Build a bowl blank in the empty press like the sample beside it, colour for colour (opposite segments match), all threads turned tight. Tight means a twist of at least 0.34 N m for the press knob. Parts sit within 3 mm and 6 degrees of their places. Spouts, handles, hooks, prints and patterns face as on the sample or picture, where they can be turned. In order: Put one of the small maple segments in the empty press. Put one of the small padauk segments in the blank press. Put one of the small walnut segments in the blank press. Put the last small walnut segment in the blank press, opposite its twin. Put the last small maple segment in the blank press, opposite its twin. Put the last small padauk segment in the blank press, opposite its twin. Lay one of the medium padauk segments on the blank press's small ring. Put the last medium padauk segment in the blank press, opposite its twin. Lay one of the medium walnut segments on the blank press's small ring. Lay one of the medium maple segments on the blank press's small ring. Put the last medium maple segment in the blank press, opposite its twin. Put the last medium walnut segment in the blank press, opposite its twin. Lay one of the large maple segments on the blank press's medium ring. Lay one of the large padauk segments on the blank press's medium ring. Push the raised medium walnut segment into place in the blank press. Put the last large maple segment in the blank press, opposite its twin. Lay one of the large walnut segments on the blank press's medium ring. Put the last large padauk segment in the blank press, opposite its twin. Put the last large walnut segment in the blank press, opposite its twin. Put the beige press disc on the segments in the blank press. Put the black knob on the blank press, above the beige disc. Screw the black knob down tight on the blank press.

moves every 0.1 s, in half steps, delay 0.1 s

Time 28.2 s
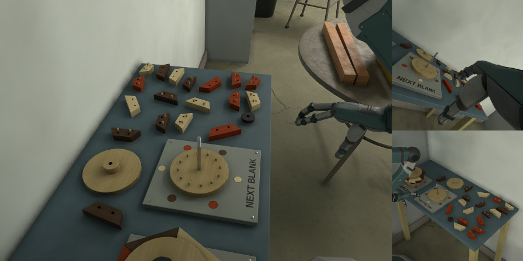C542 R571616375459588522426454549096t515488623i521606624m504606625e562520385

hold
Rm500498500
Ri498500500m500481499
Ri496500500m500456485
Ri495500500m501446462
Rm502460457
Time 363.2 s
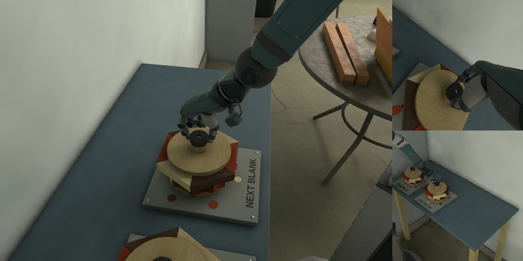C542 R501619378502600501410501544022t507522623i517573625m506545563e571493345

R505498510486526508500t522541483
R507500512481534512500
R509500513480538513500
R510500514481538514500t527541483
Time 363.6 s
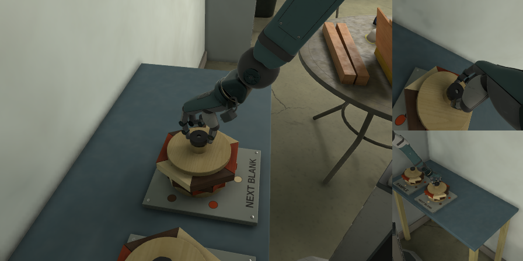C542 R501619378495599491419501559021t503523622i519572625m506545563e571493346

R510500514484532514500
R510500514488524511500
R510500514493516507500i502462483
hold
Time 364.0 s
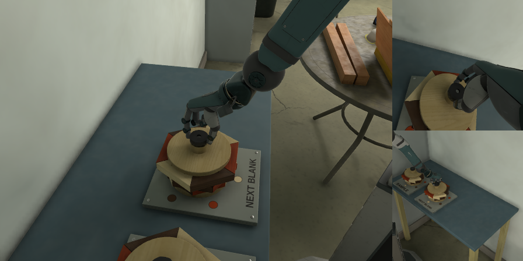C542 R500619378485597483430501572019t498525621i520572626m506545563e572493346

hold
R510500514500504500500t521531491i500467487
R509500513501500498500t510510500i499489498
R505500510504496498500t499498500i496502500
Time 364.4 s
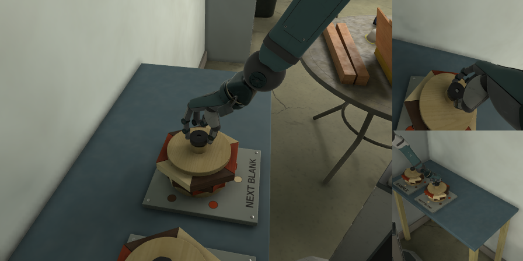C542 R501619379485597483430502572015t499527621i530569625m506545563e572493346

R500498504507492497500t498495500i491505500
R503500507508490495500t498495499i497505499
R503496507508490495500t509483502i496514500m500499505
R502484501t513487503i495515500m500498507
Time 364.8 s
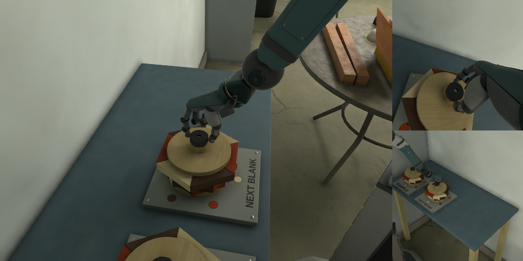C542 R501619379489599487426501567026t498520621i522577626m506544563e572493347

R502464497501498498500t513493502i495507499m500499508
R512430496500502500500t508500501i496497499m500500506
R521402492496506502500t505501501i498495500m500501504
R540404482494512506500
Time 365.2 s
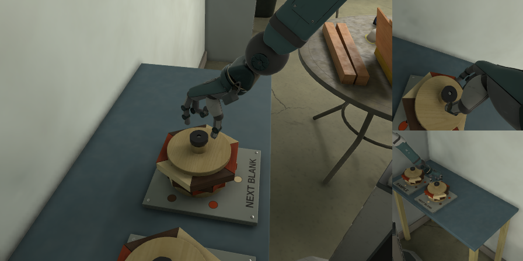C542 R503608379489599487425501567039t512510624i515585625m506543572e577489344

R551426476491516506500
R544464478492514505500m500500501
R530492486493510503500t501500500
R514504492
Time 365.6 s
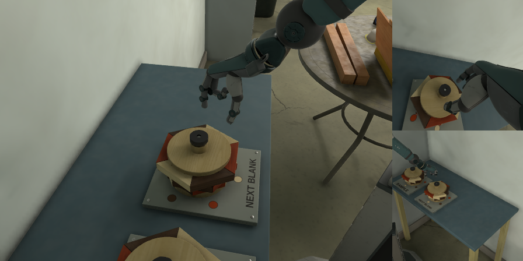C542 R512596375484597484432501573038t514510625i515583626m506544574e593481335

hold
hold
hold
hold
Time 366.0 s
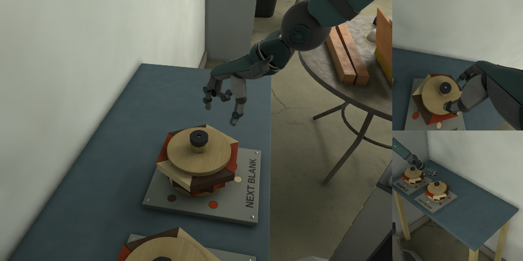C542 R513596374483597483433502574038t515510625i515583626m506544574e595480334

hold
hold
hold
hold
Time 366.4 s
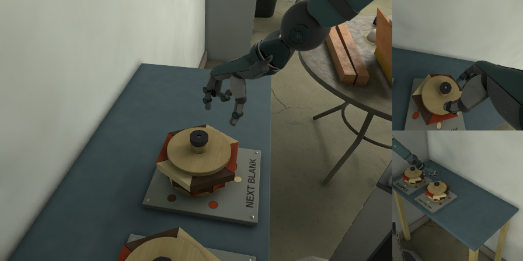C542 R513596374483597483433502574038t515510625i515583626m506544574e595480334

hold
hold
hold
hold
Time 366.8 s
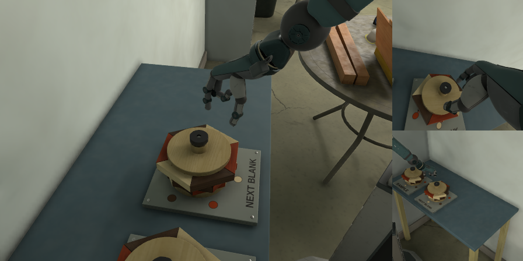C542 R513596374483597483433502574038t515510625i515583626m506544574e595480334

done
